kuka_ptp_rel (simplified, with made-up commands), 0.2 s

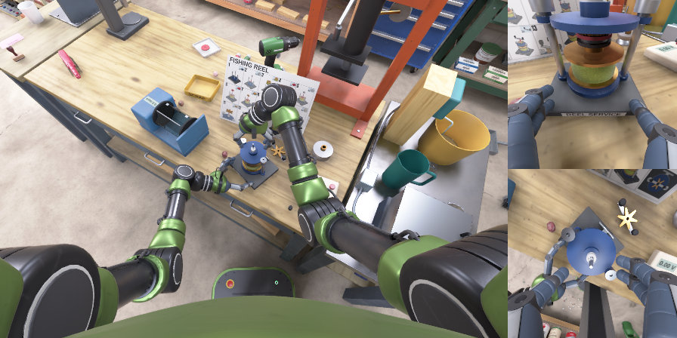R joints -16 22 89 39 -96 114, 567 -12 1083, 1 0 -100, 3 -100 0, 68, tips 0 -43 146, 12 42 146, -12 42 147. L joints 3 5 66 66 -89 -6, 532 42 934, 57 -69 -45, -79 -61 -7, 109, tips 0 63 146, 12 -63 147, -12 -63 147. Torso joints 816. Base. Camera 94 -1 1802, 46 -1 -89, -2 -100 0

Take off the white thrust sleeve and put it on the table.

R: GRIP(68.5)
L: GRIP(110.2)
